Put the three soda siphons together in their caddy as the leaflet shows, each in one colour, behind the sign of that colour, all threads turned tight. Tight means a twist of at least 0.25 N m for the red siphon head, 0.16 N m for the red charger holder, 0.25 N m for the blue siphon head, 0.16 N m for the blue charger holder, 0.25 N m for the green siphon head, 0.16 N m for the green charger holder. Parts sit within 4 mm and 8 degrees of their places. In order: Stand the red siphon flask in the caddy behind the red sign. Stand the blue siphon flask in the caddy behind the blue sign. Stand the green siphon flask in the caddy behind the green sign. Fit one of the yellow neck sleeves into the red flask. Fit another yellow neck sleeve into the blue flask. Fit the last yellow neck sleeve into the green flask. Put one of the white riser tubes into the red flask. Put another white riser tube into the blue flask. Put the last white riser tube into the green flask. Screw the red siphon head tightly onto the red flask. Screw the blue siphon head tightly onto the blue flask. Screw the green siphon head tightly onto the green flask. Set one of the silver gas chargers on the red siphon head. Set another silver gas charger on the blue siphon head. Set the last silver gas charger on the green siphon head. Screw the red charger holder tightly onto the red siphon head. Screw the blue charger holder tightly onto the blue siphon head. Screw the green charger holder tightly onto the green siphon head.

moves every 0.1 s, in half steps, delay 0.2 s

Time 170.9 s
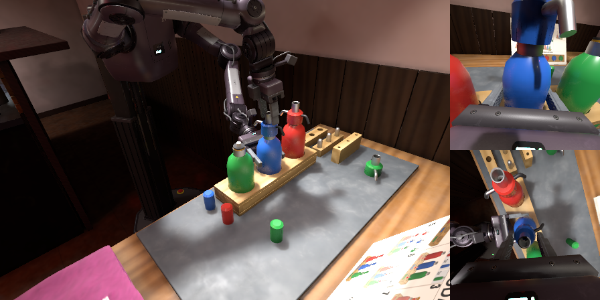C532 R526588424513599506541500409050e443501410 L528623420543521412410500456078e497566545

R495498503492500515500
hold
hold
hold
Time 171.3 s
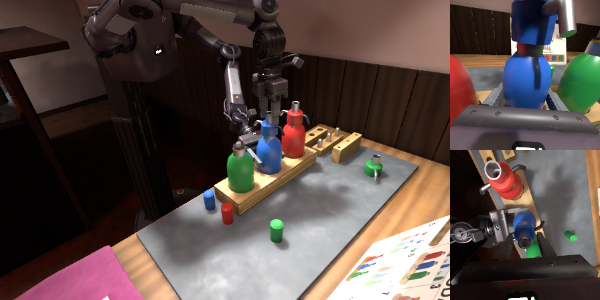C532 R526588424501600501541500409050e452499418 L528623420543521412410500456078e497566545

R498498501500500500462
hold
hold
hold
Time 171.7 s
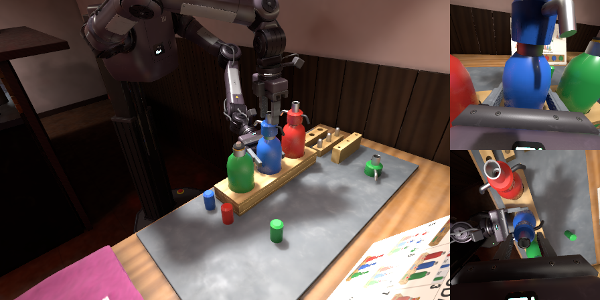C532 R526588424501600500541500409050e452499419 L528623420543521412410500456078e497566545

hold
hold
hold
hold
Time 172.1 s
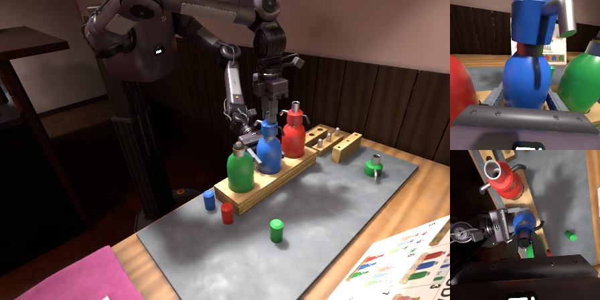C532 R526588424500600500541500409026e452499419 L528623420543521412410500456078e497566545

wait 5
R498500501
hold
hold
R500500502498544501500
R500500502498588501500
R498500501498600500500
R498500501500600500500e506510501
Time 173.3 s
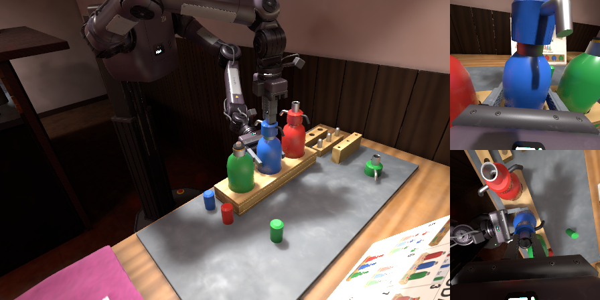C532 R526588424500600500528500404024e453500419 L528623420543521412410500456078e497566545

R498500501500602500500e507504506
R498500501498602500500e508500508
R500500502498600500500
R500500502500600500500e508504508
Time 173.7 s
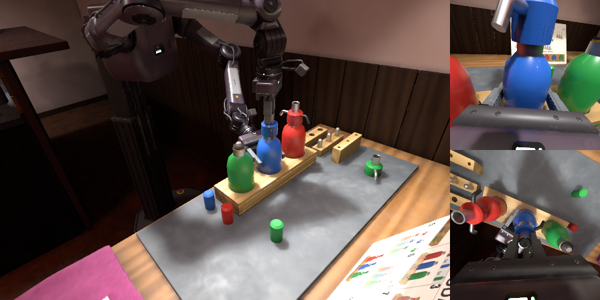C532 R526588424500600500453501412024e453503417 L528622420543521412410500456078e497566545

R498500500500602500500e506500508
R498500501498602500500e507502506
R498500501498600500500e507506504
R498500501500600500500e507504506
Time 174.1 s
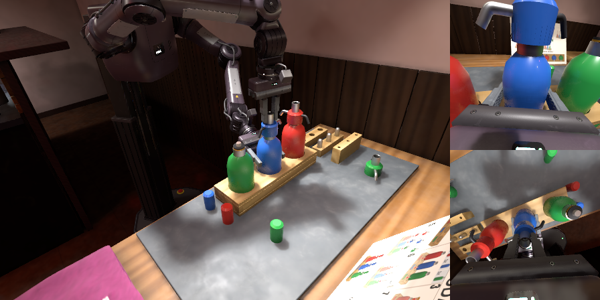C532 R526588424500600500405500470024e453502418 L528622420543521412410500456078e497566545

R498500500500602500500e506502508
R498500501498602500500e507504506
R498500501498600500500e507502506
R498500501500600500500
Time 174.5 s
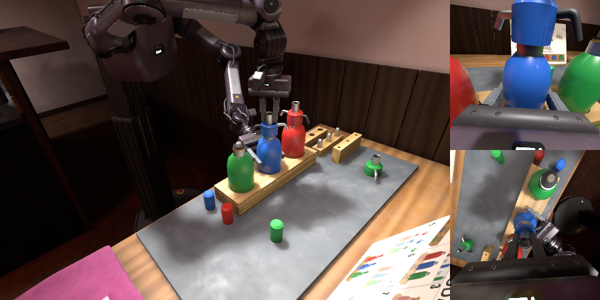C532 R526589424500600500411500545024e453502418 L528622420543521412410500456078e497566545

R498500501498602500500e507504506
R498500501498602500500
R498500501498600500500e505502505
R498500500498600500500e505502505
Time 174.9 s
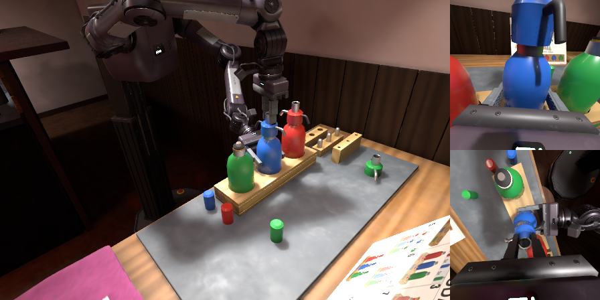C532 R526589424500600500468500595024e453503418 L528622420543521412410500456078e497566545

R498500501498602500500e505502505
R498500501498598500500
R498500501498580500500e506512501
R498500501498560500512
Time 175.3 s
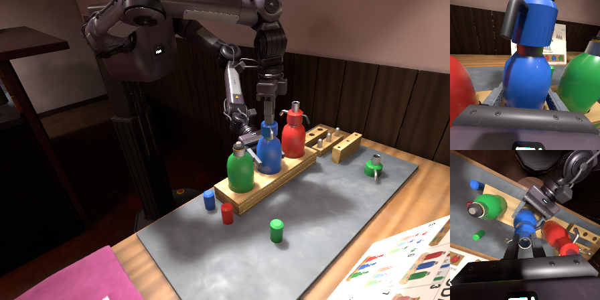C532 R526589424500600500544500590024e453503417 L528623420543521412410500456078e497566545

R498500501498534500500
hold
hold
hold
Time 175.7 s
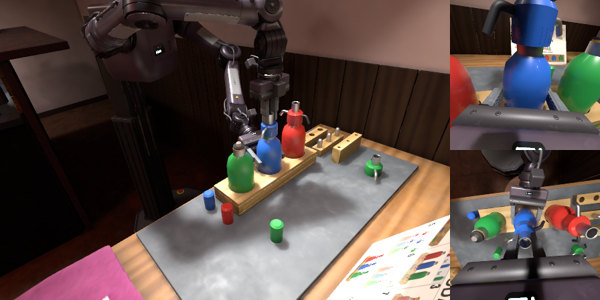C532 R526589424500600500579500561024e453505417 L528623420543521412410500456078e497566545

hold
R497498503500492500500
R497498503500456500500
R499498504500416500500e505484514
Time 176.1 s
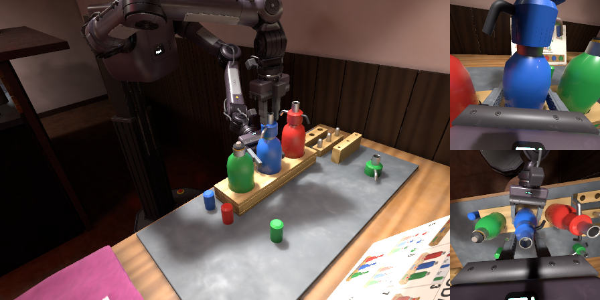C532 R526589424500600500580500560036e453505417 L528623420543521412410500456078e497566545

R499498504500398500500
R499496504500396500500
R497498503500396500500e504480517
R497498503500396500500
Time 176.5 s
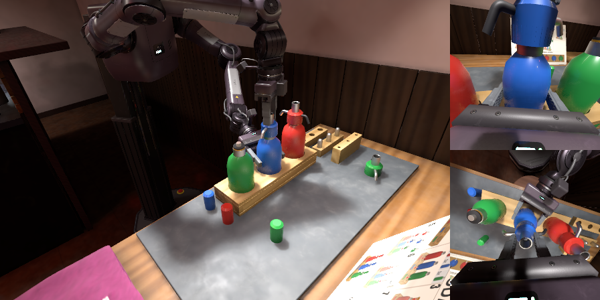C532 R526589424500600500538500593036e453502418 L528623420543521412410500456078e497566545

R498496501500396500500e505492512
R498498501500394500500e507502506
R498500501498396500500
R497500503498396500500e507506504
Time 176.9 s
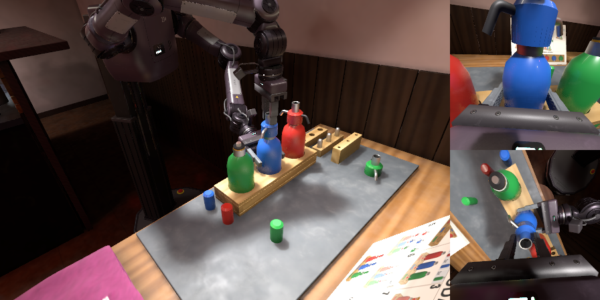C532 R526589424500600500459500591036e453498420 L528623420543521412410500456078e497566545

R499498504500396500500e508512502
R498498501500396500500
R497498503500394500500e507504506
R497496503500396500500e508510502
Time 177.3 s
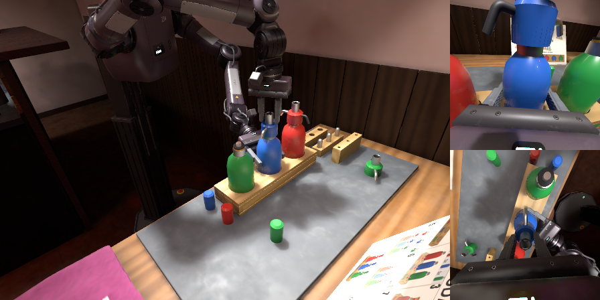C532 R526589424500600500406500534036e453498420 L528623420543521412410500456078e497566545

R497498503500396500500e507506504
R497498503498396500500e507504506
R499498504498396500500
R499498504500396500500e507504506
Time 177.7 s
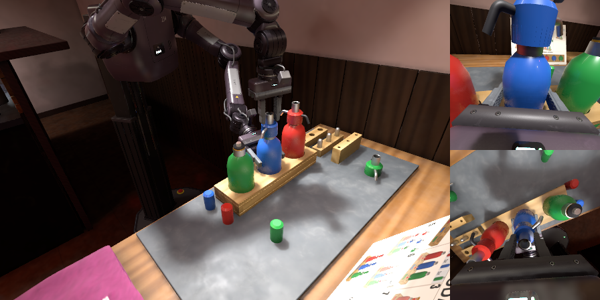C532 R526589424500600500410500456036e453498420 L528623420543521412410500456078e497566545

R497498503500396500500e508512500
R498500501500394500500
R498500501500394500500e507502506
R497498503500396500500e508510502
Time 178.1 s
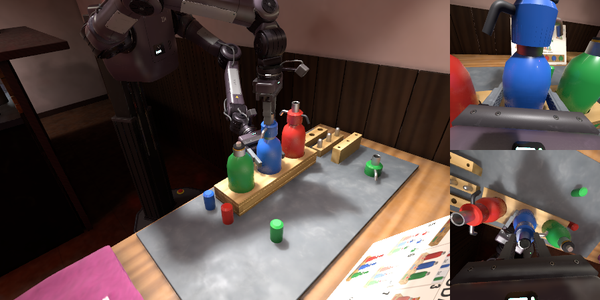C532 R526589424500600500470500405036e453498420 L528623420543521412410500456078e497566545

R497498503500396500500
R498498501498396500500e507504506
R500496502498396500500e508512502
R497498503500396500500
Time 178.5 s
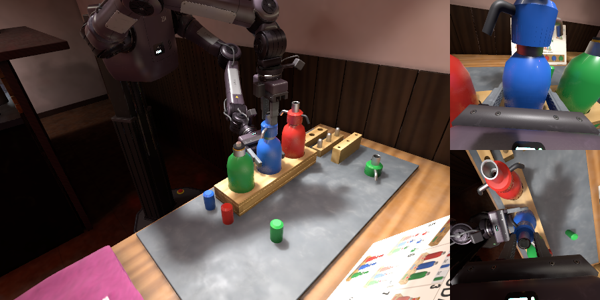C532 R526589424500600500539500408036e453497420 L528623420543521412410500456078e497566545

R497498503500396500500e507502506
R497498503500398500500
R498500501500416500500
R499498504500438500500
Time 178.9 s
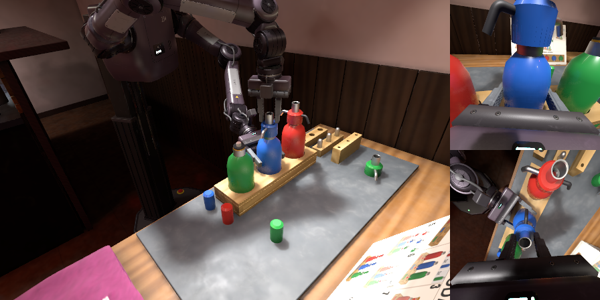C532 R526589424501600500596499474036e452497420 L528623420543521412410500456078e497566545

R499498504500466500500
hold
R497498503498498500500
R497498503498500500476
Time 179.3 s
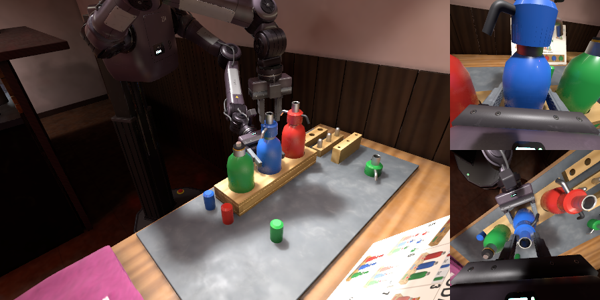C532 R526589424500600500598500522036e452495422 L528623420543521412410500456078e497566545

hold
hold
hold
hold
